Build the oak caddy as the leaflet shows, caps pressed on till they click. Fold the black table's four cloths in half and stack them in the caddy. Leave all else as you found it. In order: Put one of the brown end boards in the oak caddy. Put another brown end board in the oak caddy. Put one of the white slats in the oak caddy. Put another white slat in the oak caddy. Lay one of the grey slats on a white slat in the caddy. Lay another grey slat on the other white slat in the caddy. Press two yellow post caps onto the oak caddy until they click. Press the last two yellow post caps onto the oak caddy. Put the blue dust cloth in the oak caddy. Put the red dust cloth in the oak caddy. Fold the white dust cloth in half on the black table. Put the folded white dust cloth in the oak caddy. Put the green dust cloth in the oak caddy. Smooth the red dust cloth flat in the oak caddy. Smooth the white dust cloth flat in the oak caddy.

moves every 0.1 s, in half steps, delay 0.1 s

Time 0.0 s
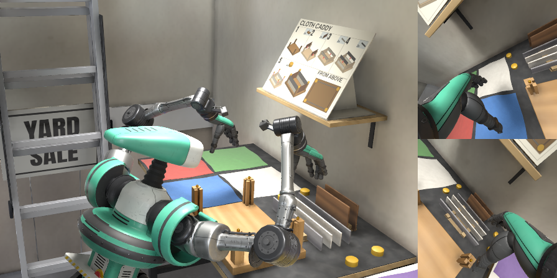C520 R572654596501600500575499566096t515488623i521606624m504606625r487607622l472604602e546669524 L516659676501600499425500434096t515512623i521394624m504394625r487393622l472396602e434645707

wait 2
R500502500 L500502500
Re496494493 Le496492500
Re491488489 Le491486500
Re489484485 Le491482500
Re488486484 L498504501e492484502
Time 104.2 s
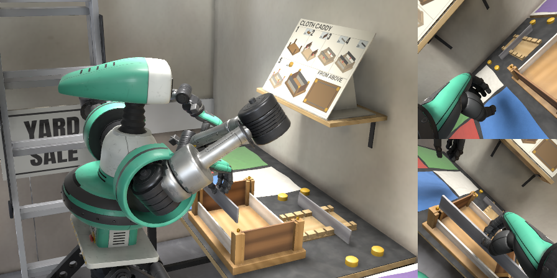C520 R508667602507599509580489560000t516539623i521555625m505552624r487549621l472551609e533585522 L506657676500600500403500477030t515475625i521430626m504430625r487431621l472428609e399623681

hold
R499500498
R499502498
R498506497502500499500
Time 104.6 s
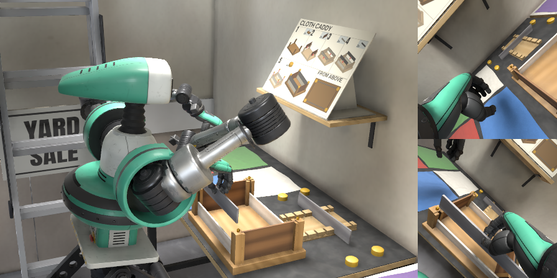C520 R508667602507599509580489560000t516539623i521555625m505552624r487549621l472551609e533585522 L506657676500600500403500477030t515475625i521430626m504430625r487431621l472428609e399623681

R499508494
R500508496501502497500e497496506
R500510496e496496509
R499510498
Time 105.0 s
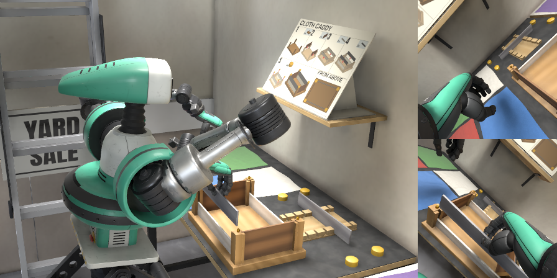C520 R508669601508599510580488559000t516539623i521555625m505552624r487549621l472551609e533585523 L506657676500600500403500477030t515475625i521430626m504430625r487431621l472428609e399623681

R499510498502500499500
R500510500
R500506500
R500502500
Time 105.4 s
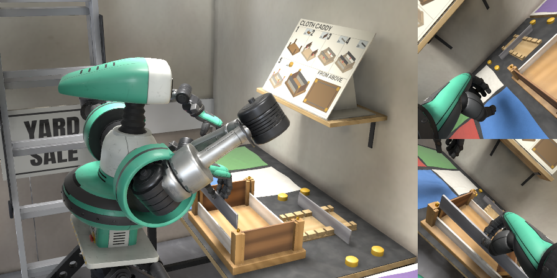C520 R508671601509599511580487559000t516539623i521555625m505552624r487549621l472551609e533585525 L506657676500600500403500477030t515475625i521430626m504430625r487431621l472428609e399623681

R500502500
hold
Rm499492496r502494497
hold
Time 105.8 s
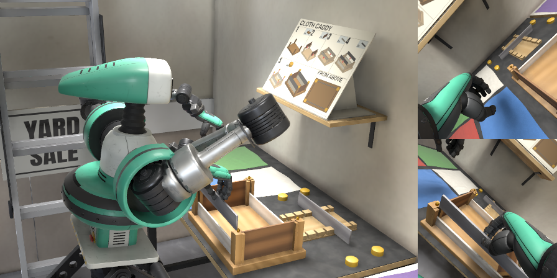C520 R508672601509599511580487559000t516539623i521555625m505552624r487549621l472551609e533586525 L506657676500600500403500477030t515475625i521430626m504430625r487431621l472428609e399623681

hold
Rt498531483m501493496
R500500500498498501500
R500502500
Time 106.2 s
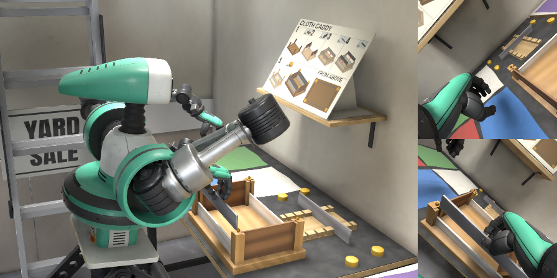C520 R508672601509599510580487559000t516539623i521555625m504552624r488549621l472551609e533586525 L506657676500600500403500477030t515475625i521430626m504430625r487431621l472428609e399623681

R500504500
hold
R499502498
R499504498
